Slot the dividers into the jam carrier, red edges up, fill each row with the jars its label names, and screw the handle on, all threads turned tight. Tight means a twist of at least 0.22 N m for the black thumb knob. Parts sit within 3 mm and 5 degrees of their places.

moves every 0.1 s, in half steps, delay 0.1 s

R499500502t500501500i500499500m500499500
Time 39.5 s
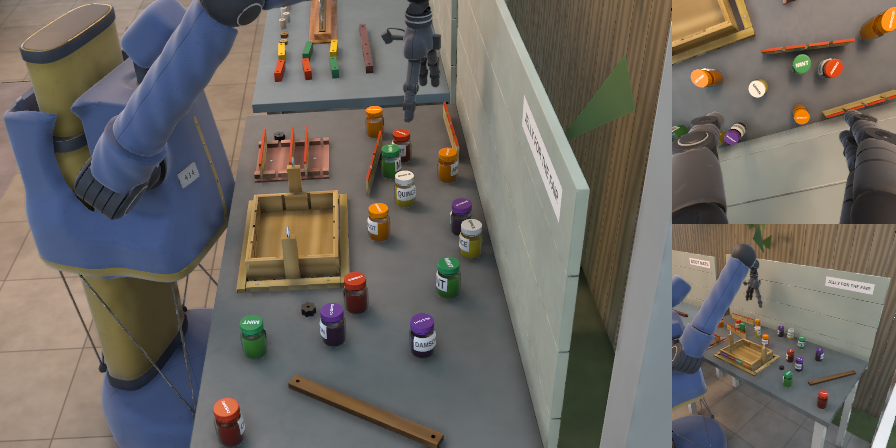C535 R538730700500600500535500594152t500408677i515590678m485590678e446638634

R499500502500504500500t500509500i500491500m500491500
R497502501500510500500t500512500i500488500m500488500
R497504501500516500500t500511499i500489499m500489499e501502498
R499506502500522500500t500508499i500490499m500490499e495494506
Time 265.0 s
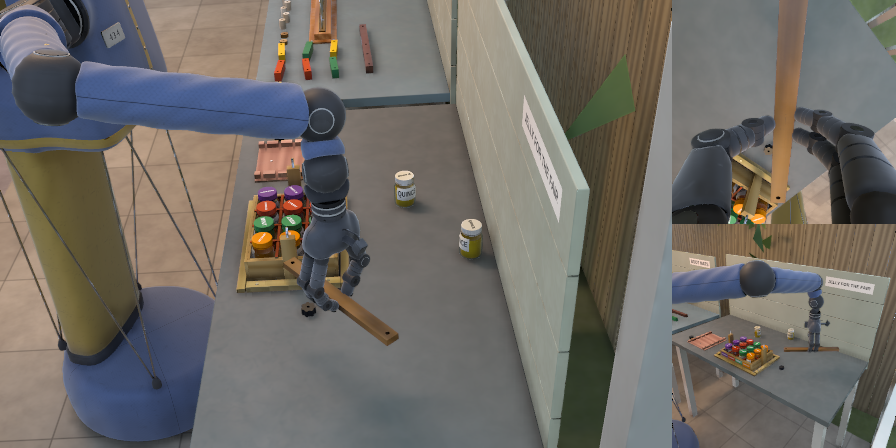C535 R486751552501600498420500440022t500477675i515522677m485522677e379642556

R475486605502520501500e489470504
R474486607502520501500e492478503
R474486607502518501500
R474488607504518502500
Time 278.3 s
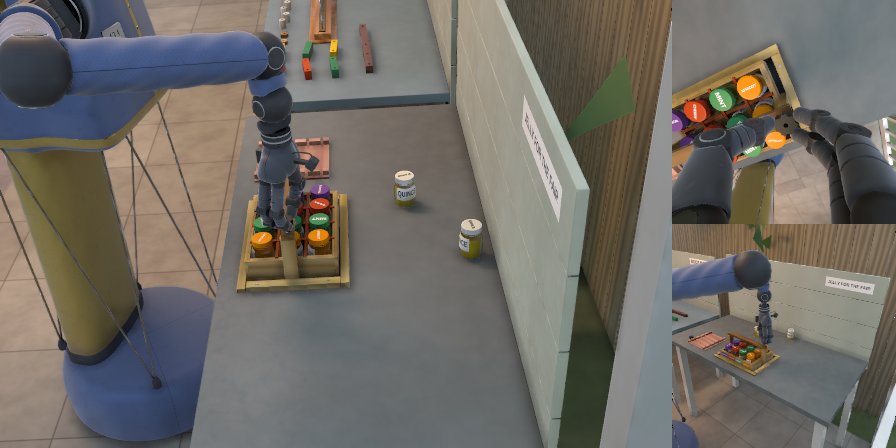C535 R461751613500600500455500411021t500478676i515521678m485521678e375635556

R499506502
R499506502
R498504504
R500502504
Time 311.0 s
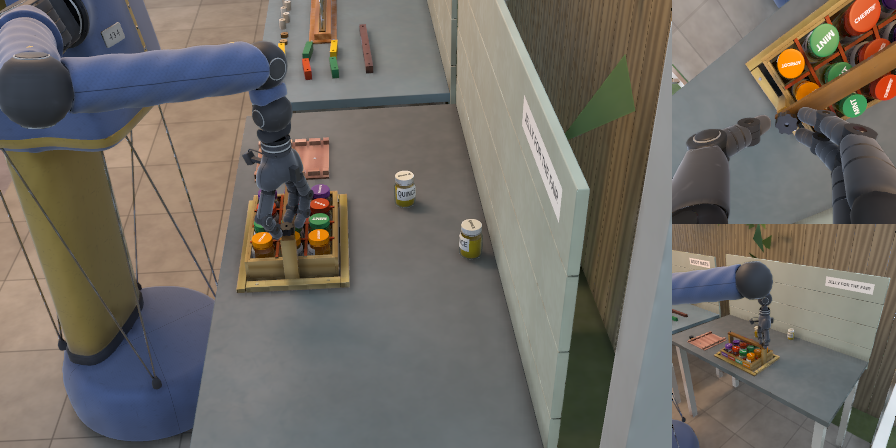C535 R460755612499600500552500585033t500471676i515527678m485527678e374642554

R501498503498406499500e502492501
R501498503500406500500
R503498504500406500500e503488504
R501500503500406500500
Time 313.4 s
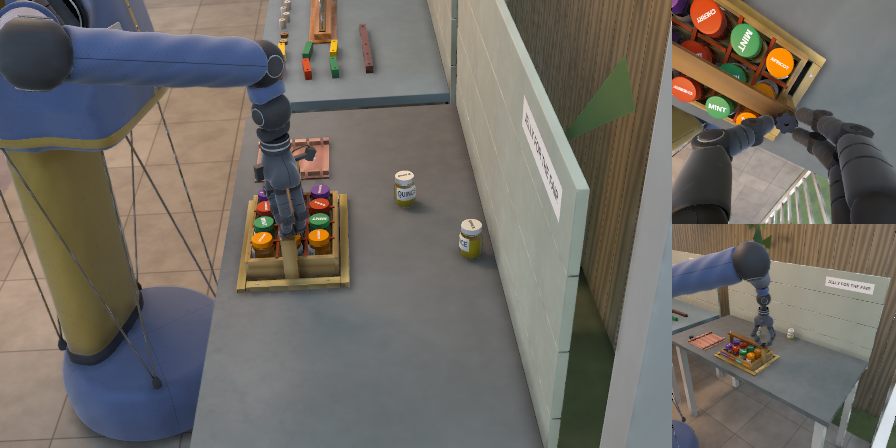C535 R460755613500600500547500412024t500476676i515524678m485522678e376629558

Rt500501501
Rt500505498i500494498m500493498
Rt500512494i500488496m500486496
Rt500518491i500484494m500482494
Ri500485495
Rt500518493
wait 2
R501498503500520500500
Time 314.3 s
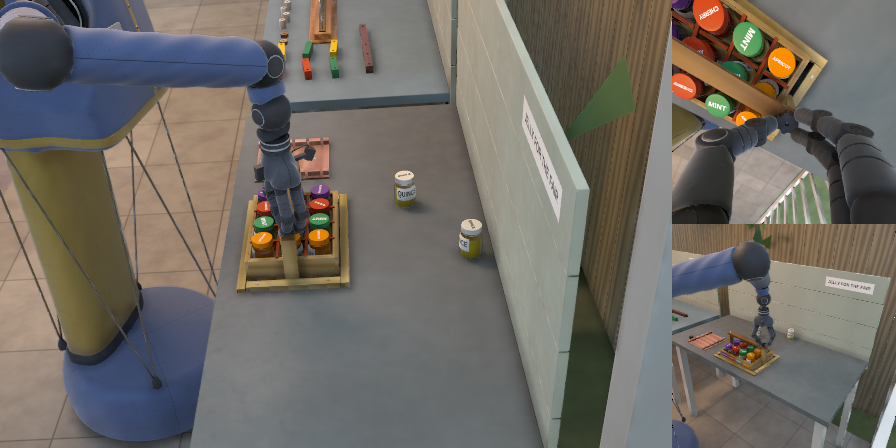C535 R460755613500600500548500412019t500480676i515522677m485520677e376629558

R501498503500560500500e499506497
R503498504500588500500
R503498504500596500500t500516493i500488496m500486495e501510498
R503498504500596500500t500513495i500490498m500488497
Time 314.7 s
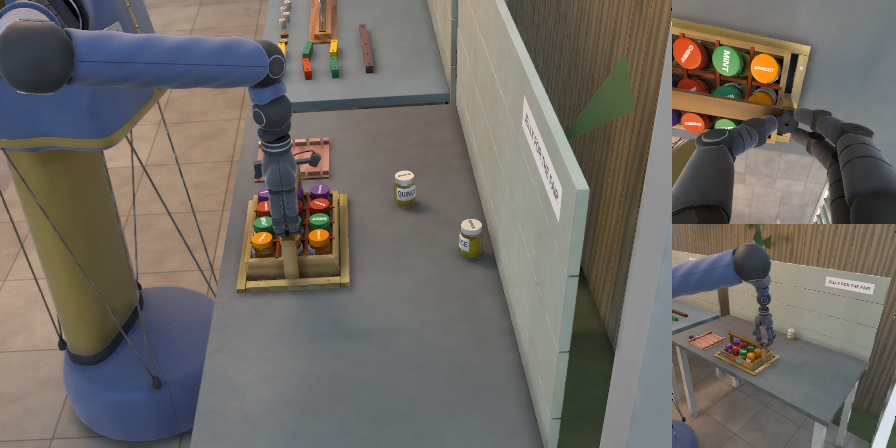C535 R460755613499600500502500400019t500480676i515522677m485521677e376630558

R503498504498596499500t500515494i500489497m500487496
R502498501498592499500t500518493i500486496m500484495e498514495
R502498501500582500500t500518492m500484494
R498498504500486500500
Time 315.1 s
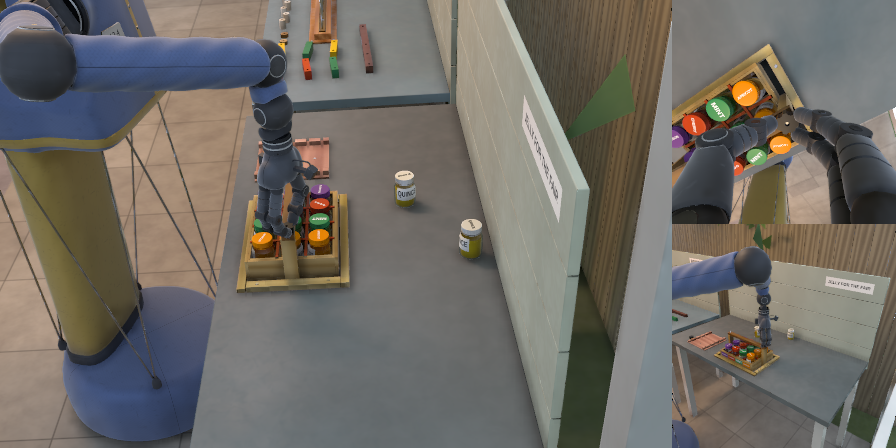C535 R461755613500600499438500422019t500480676i515522678m485521678e376633557

Rm500483494
hold
hold
hold
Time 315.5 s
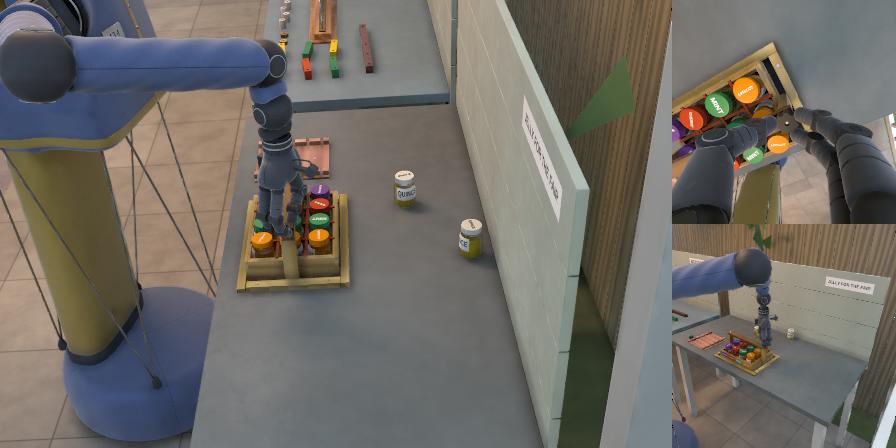C535 R461755613500600499449499414018t500480676i515522678m485520678e376633557

Rt500513494i500489496m500489496
Rt500505498i500496499m500496499
Rt500499500i500501500m500501500
Rt500498500i500502500m500502500
Rt500497500i500503500m500503500
R499500502t500496500i500504500m500504500
Rt500495500i500504500m500506500
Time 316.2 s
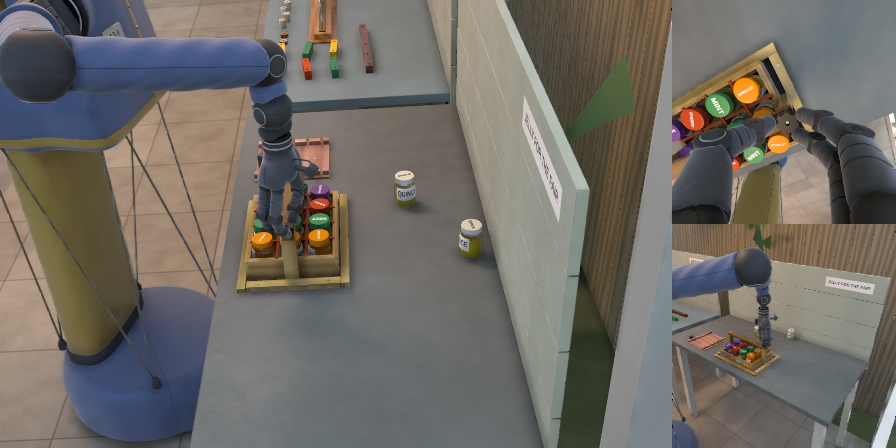C535 R461755614500600500449500414024t500477676i515525678m485522678e376633557

Rt500496501m500506500
Rt500497501i500501500
Ri500499500m500501500
Rt500499500
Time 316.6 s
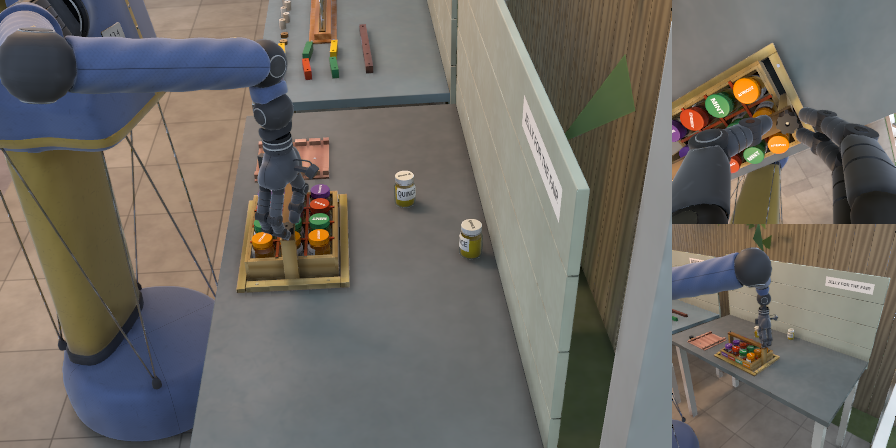C535 R461755613500600500449500414034t500472677i515528678m485528678e376633557

Rt500499500m500499500
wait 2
R499480502e496486503
R499462506t500499500i500501500m500501500
R497452525500506500500
R496452547500514500500
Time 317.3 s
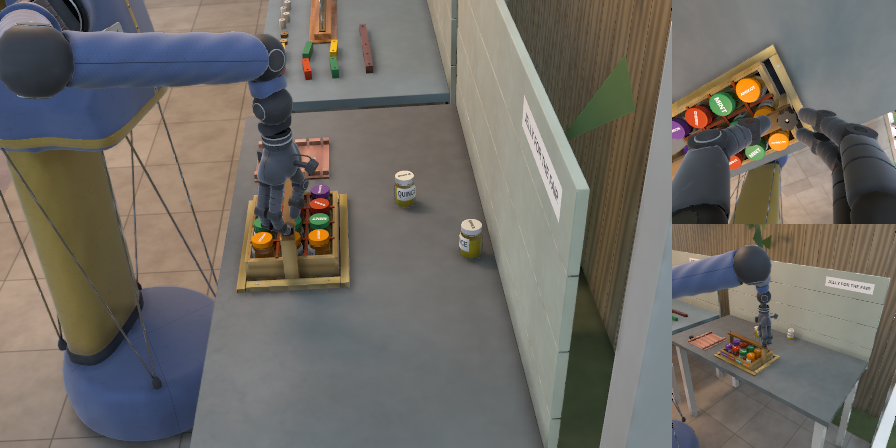C535 R461751614500600500449500414034t500471677i515528678m485528678e376631557

R496460575500518500500
R492476596499518502500e547474527
R493490605499520502500e558476532
R492496607502520501500e561482535
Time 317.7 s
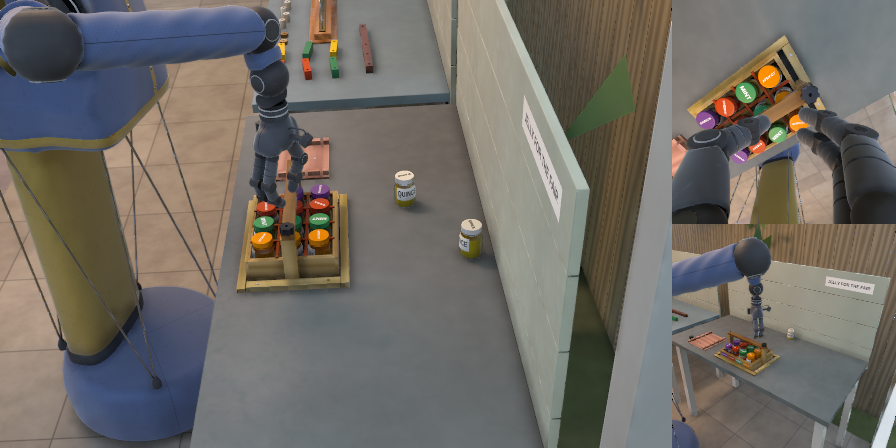C535 R460743628500600499439500421036t500470677i515528678m485529678e382625562

R492502607502520501500
R492504607502520501500
R492508607502520501500
R491510604500520500500e573494547
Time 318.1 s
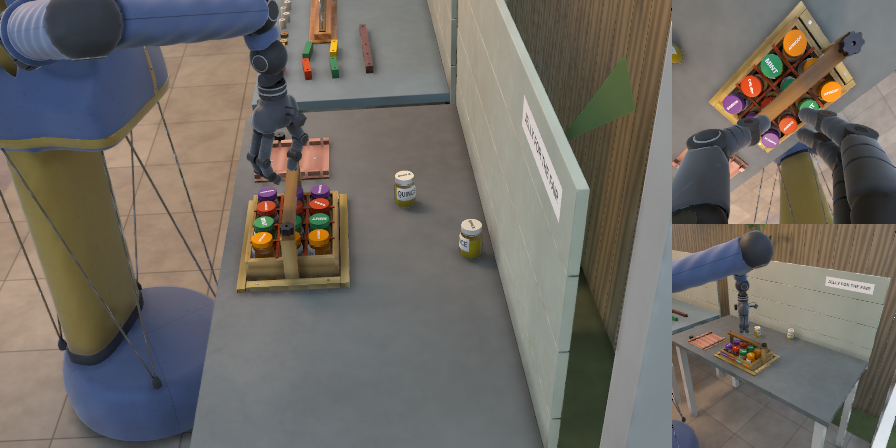C535 R458743651500600499427499431036t500470677i515528678m485529678e396622571

R493510605500520500500e575492553
R492512607503522499500e575498557
R492512607503522499500e575502562
R493512605502520501500e575502566
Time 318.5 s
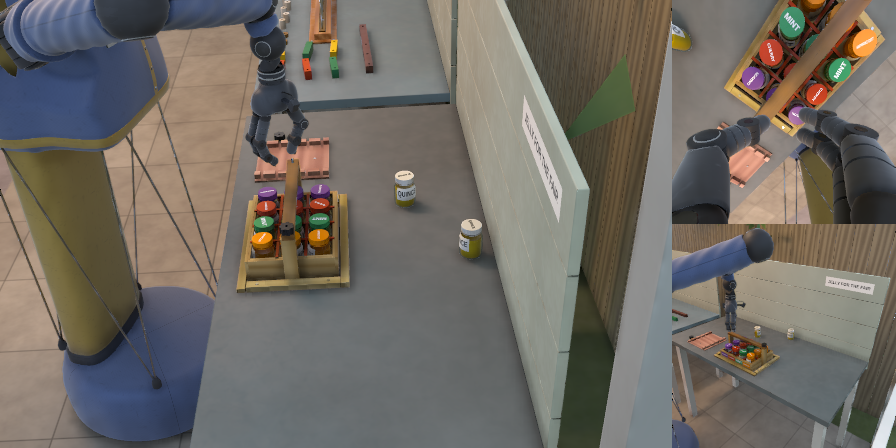C535 R456746674500600499417500444036t500470677i515528678m485529678e414620584

R492512607502520501500
R492512607500520500500
R493510605500520500500
R491512604502520501500e565508582
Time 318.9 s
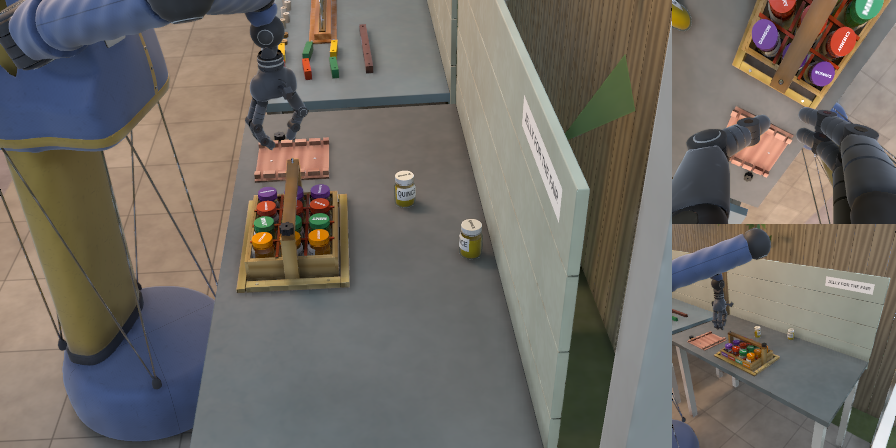C535 R454749697500600499409500458036t500470677i515528678m485529678e431621602

R491512604503520499500e561506586
R493512605501520498500e559510590
R493512605500520500500e558516593
R493514605502520501500e552518595
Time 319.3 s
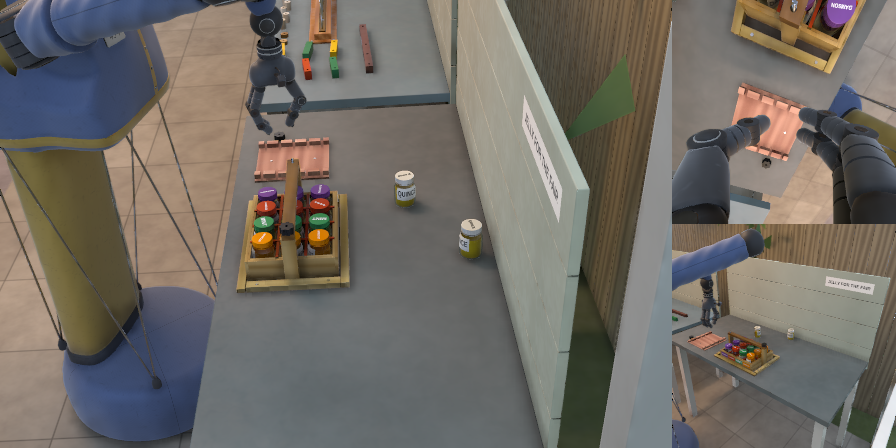C535 R452751720500600499404500472036t500470677i515528678m485529678e445622622

R493518605503520499500
R491522604501520498500
R492528602500520500500
R493532600500520500500
